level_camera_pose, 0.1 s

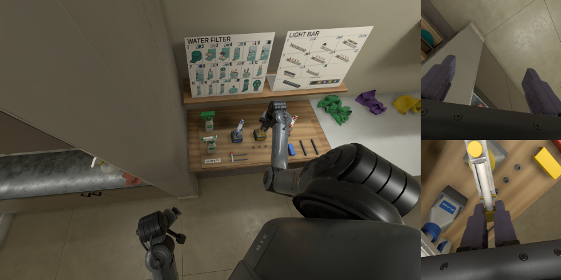R 327 821 468, 0 100 0, 83 0 -56, 15. L -173 739 -35, 0 100 0, -64 0 -77, 94. Base. Head -50 65. Camera 1887, 0 90 43, 100 0 0
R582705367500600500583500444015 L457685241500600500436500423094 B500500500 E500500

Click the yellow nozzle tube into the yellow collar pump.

R582706367500600500583500444000
